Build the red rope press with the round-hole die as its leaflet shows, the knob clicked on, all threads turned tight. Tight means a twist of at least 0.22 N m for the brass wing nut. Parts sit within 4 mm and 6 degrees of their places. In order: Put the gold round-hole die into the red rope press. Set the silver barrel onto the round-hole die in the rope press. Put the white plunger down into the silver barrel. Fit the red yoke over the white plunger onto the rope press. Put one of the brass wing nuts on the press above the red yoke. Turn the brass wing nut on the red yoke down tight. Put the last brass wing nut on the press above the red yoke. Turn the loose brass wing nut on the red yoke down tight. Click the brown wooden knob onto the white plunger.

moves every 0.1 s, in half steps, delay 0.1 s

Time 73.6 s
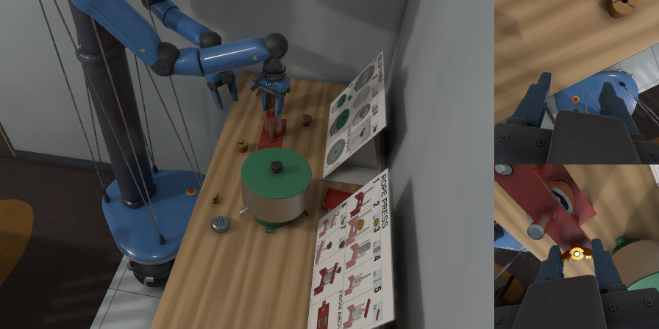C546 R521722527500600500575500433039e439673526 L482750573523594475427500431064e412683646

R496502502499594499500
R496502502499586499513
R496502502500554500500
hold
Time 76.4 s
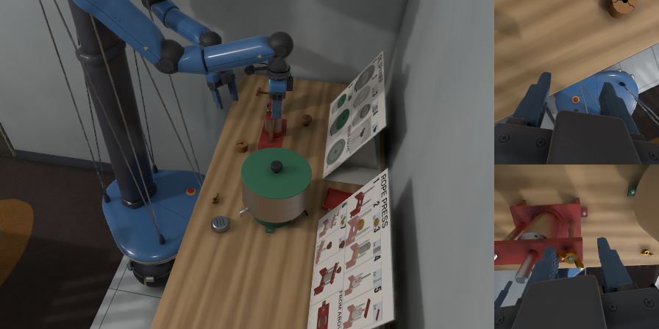C546 R525720524499600499496499400052e443669525 L482750573523594475427500431064e411683646

R495500466500504497500
R478500467499504499500
R462500477499504499500
R450500487500504500500
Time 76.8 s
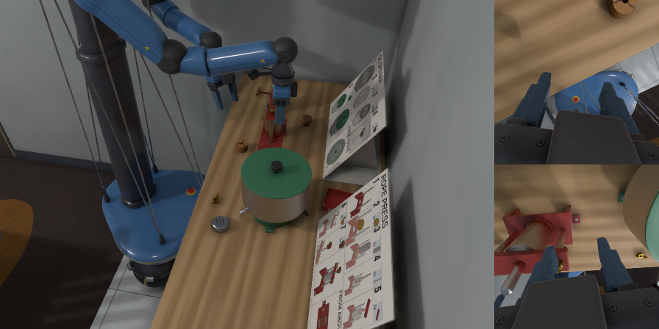C546 R526720517500600500493500400052e444669522 L483750573523594475427500431064e411683646

R446502503500504500500
R448502516
R462500528499502501500
R476500535499504501500
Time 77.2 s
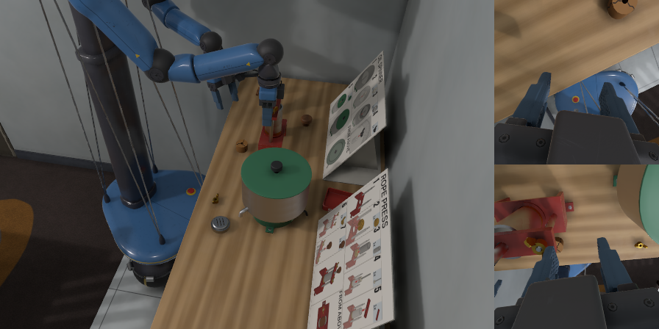C546 R516721517500600500490500400052e435676522 L483750573523594475427500431064e412683646

R496502537500504500500
R515502535501504501500
R532500524
R542500513500502500500
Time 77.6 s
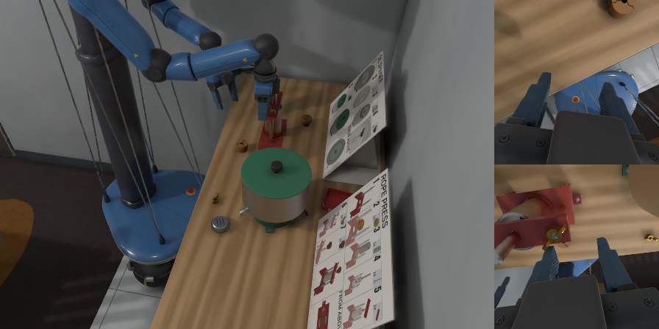C546 R514721523500600499487499401051e434676525 L482750573523594475427500431064e412683646

R545498498500504497500
R543498485501504499500
R530500473500504500500
R511500467499504499500
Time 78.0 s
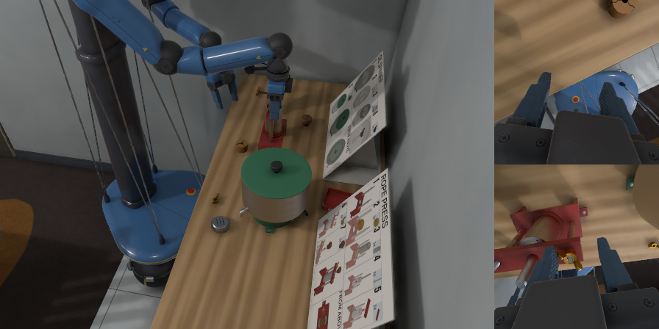C546 R524721524499600500485500401052e443670525 L482750573523594475427500431064e411683646

R491500465499504499500
R474500469500504500500
R459500480500504500500
R449500491500504500500
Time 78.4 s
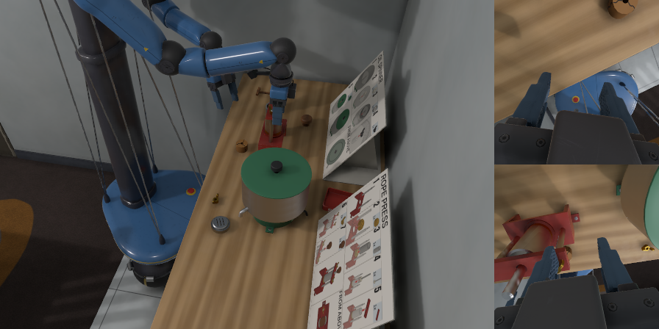C546 R524721517499600500482500402052e443670522 L483750573523594475427500431064e411683646

R447500509500504500500
R450502523500504500500
R465502533500504500500
R482500538
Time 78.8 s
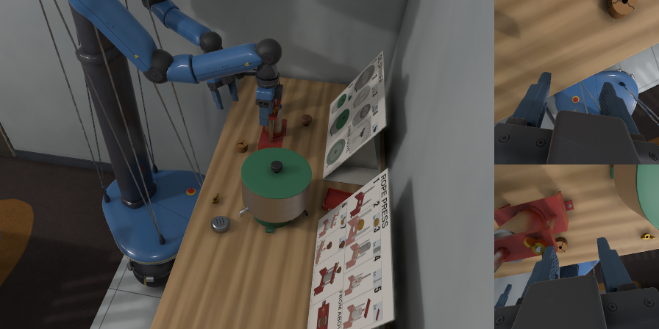C546 R514721517500600500478500402052e434677523 L483750573523594475427500431064e412683646

R502500537499502501500
R519502533500504500500
R535500521500504500500
R541500508500504500500
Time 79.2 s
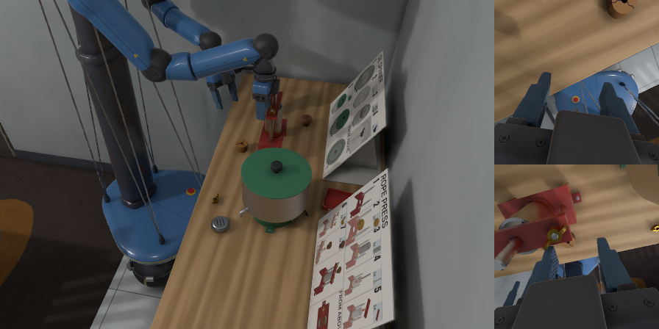C546 R514721524500600499475499403051e434677525 L482750573523594475427500431064e412683646

R543498491
R540498477501504499500
R525500469
R508500464499504499500
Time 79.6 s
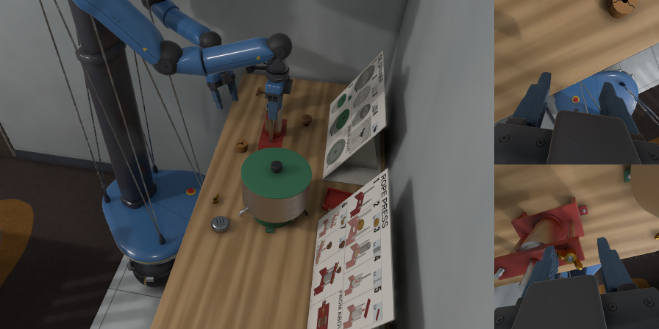C546 R524721523499600500473500404052e442670525 L483750573523594475427500431064e412683646

R487500467499506499500
R472500475
R457500485500504500500
R449500497
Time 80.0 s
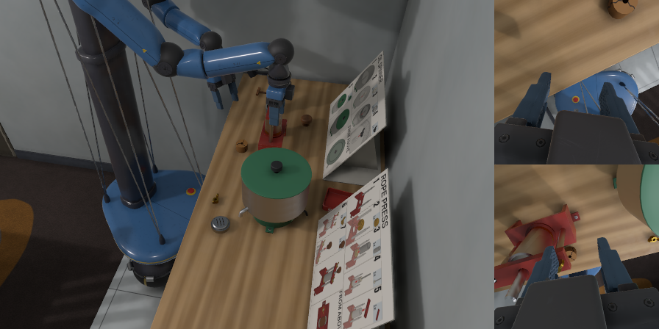C546 R524721517500600500470500405052e441671522 L483750573523594475427500431064e411683646

R448502513499504501500
R453502528
R469500537500502500500
R487500539500504500500
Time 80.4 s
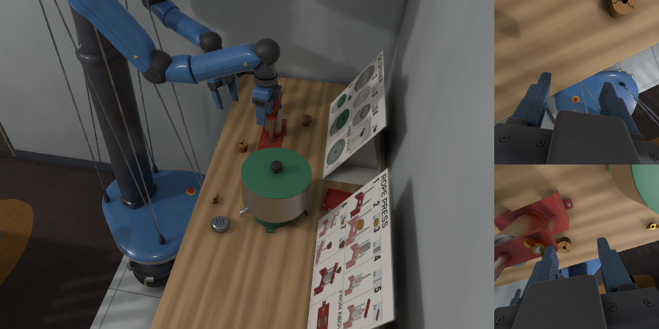C546 R513721518500600499467499406052e433677523 L483750573523594475427500431064e412683646

R506502535500504500500
R521502530500504500500
R536500516
R540500503500502500500
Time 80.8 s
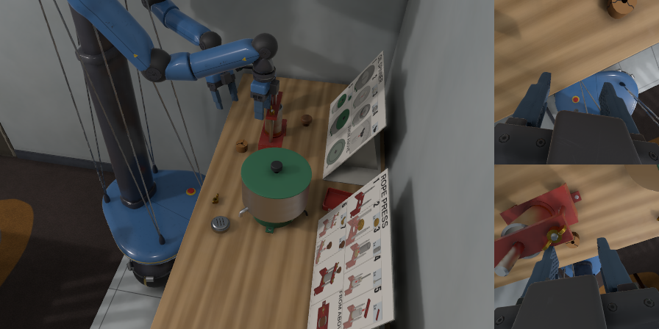C546 R514721525500600499463499407051e433677526 L482750573523594475427500431064e412683646

R525498499
R508498500501502499500
hold
hold
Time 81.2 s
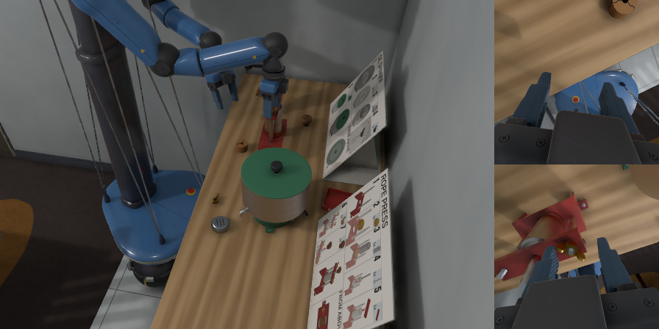C546 R520721526499600499462499407052e439673526 L483750573523594475427500431064e411683646

hold
hold
R500512508
R504520514500500500460
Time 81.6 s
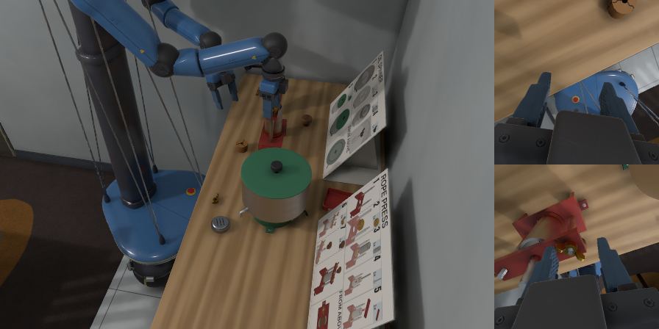C546 R520721526500600500462500407052e439673526 L482750573523594475427500431064e412683646

R502514513500500500460
R499504507500500500460
hold
R496498502500500500462
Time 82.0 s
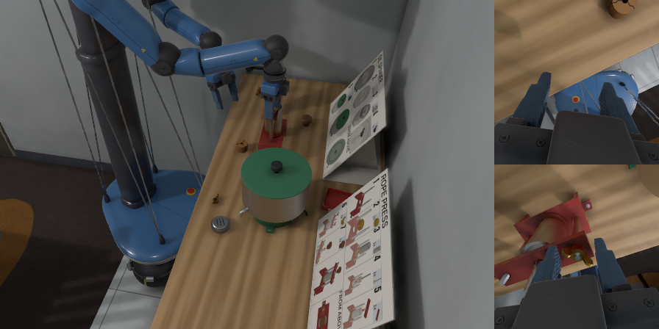C546 R521724528500600500462500408038e439673527 L483750573523594475427500431064e412683646

hold
hold
hold
R499498501500506500500
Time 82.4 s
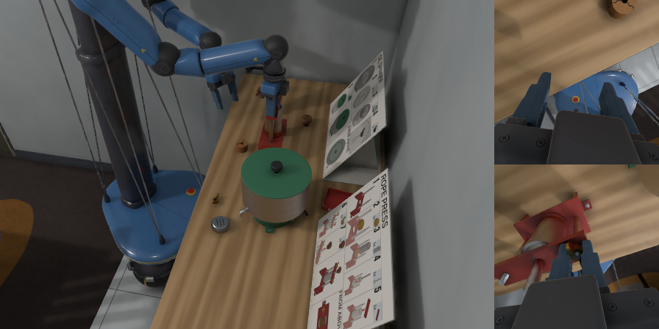C546 R521724528500600500462500408016e439673527 L482750573523594475427500431064e412683646

R499498501500534500500
R499498501499566499500
R499498501499580499500
R499498501499582499500
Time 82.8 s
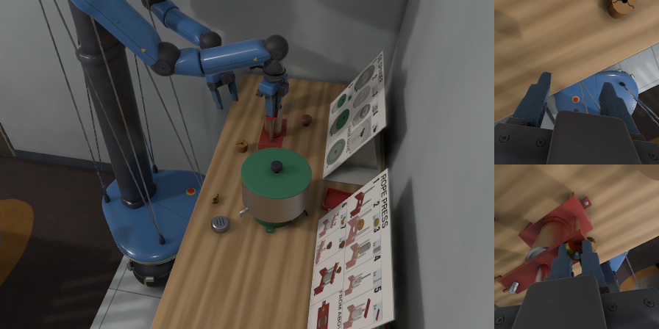C546 R521724528500600500439500420016e439673527 L482750573523594475427500431064e411683646

R499498501499582499500
R499498501499576499500
R497498500500548500500
R497498500500520500500
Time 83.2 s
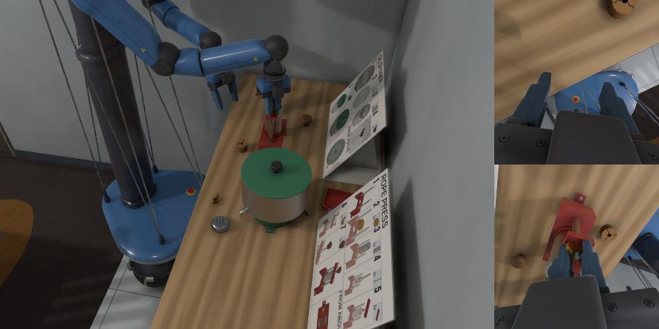C546 R521724528500600500405499468016e439673527 L482750573523594475427500431064e411683646

hold
hold
R497498503500504500532
hold
hold
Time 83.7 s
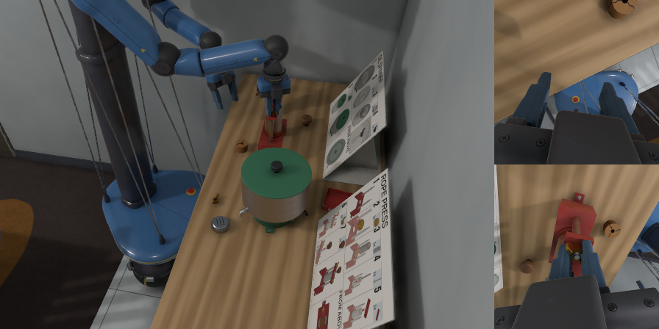C546 R521724528500600500403500474016e439673527 L483750573523594475427500431064e411683646

hold
R496502502
hold
R497498500
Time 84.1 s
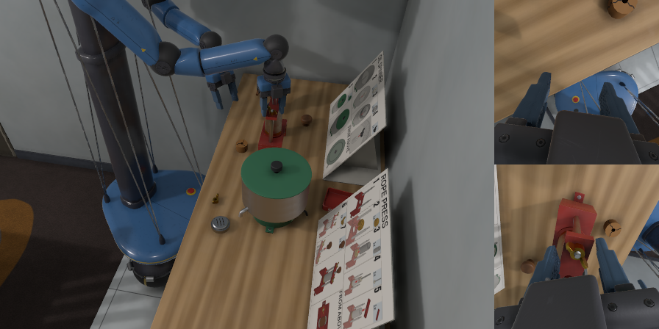C546 R521724528500600500403500476048e439673527 L483750573523594475427500431064e412683646

R497480500
R496460499499498499490
R491446492496488499500
R486444482496474499500
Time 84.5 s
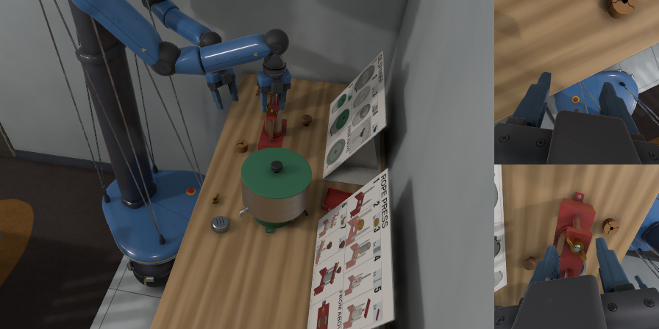C546 R521718527500600499403500474048e439673527 L483750573523594475427500431064e412683646

R480462469494456497500
R474488458491440498500
R468508452493434496500
R463516454496432496500
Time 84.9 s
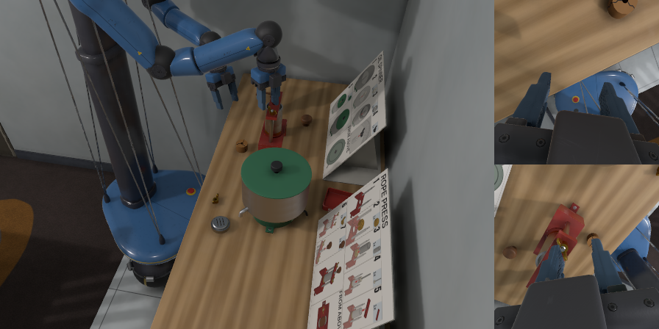C546 R517711520504600495419500441038e437675525 L483750573523594475427500431064e411683646

R456522456497432497500
R451526459497432500500
R447532460499432501500
R445536459500432503500
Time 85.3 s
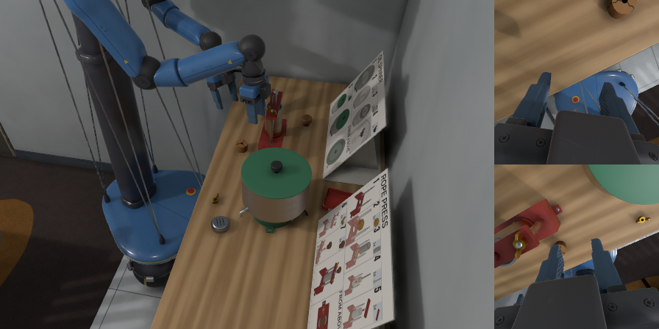C546 R507717510507600496460499409038e426681521 L482750573523594475427500431064e411683646

R445542459500432503500
R447546458500432503500
R451550456499432504500
R452552454499432504500
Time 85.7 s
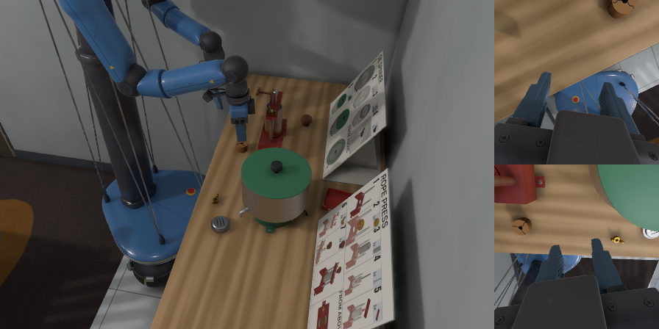C546 R496726500506600501511500401038e415686518 L482750573523594475427500431064e411683646

R455556454499432501500
R456560456497432503500
R458562454497432503500
R459562453497432503500
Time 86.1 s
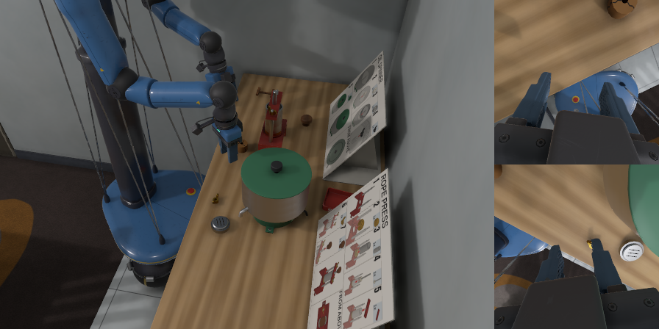C546 R486739490503600502559500419038e408688517 L482750573523594475427500431064e411683646

R461562454496432504500
R464558457495438503500
R471546466496452502500
R479532478497468500500
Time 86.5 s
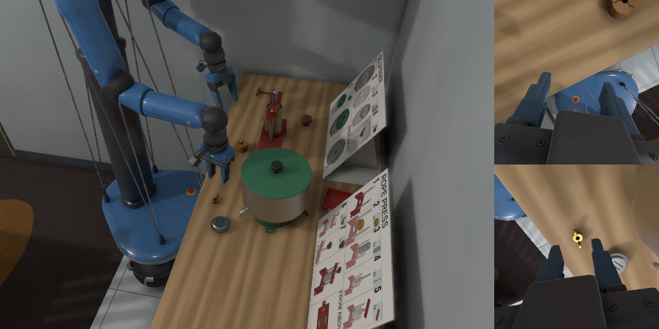C546 R478752479500600501590501456038e405688515 L483750573523594475427500431064e411683646

R490516491497484500500
R496504499
hold
R499498501500500500500
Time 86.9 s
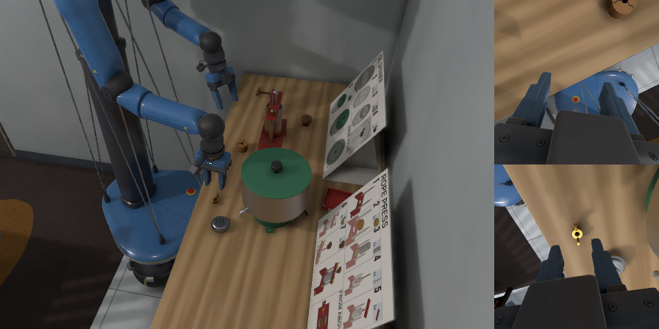C546 R477755477500600499594500465038e404689515 L482750573523594475427500431064e412683646

R499502501
R497514500
R497528497501502499500
R497542495501504499500
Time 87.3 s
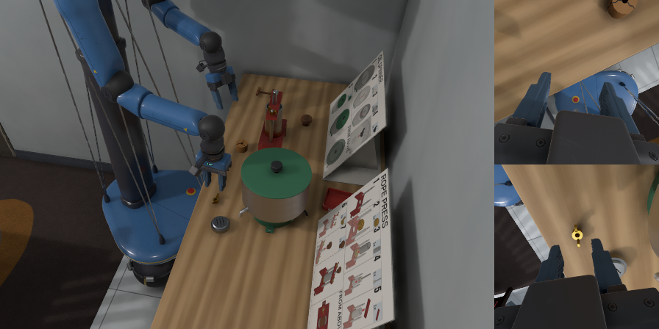C546 R477757477499600500594500465038e404688515 L482750573523594475427500431064e412683646

R495552493500504500500
R494550497
R496544499
R497536500
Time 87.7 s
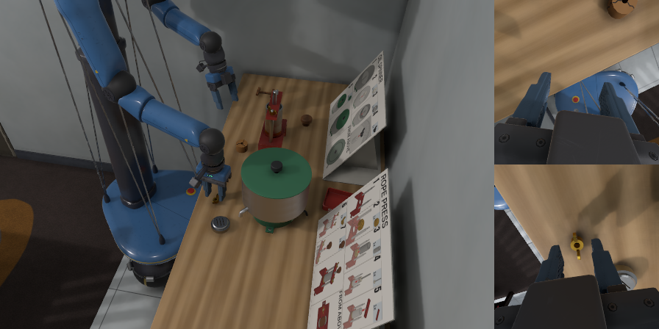C546 R476768476499600500593501463038e406688513 L483750573523594475427500431064e412683646

R499526501499500499462
R497512503
hold
hold
